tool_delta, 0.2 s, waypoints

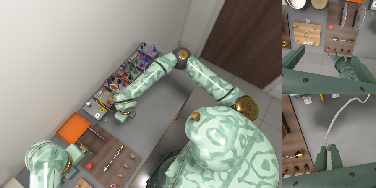R -65 847 298, -1 100 1, 55 -1 83, 11. L -223 660 54, 0 100 0, 67 0 74, 110. Base. Camera 974, 0 89 45, 100 0 0

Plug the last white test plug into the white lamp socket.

R574462491502548492489 L500501500500500500500 B500500500
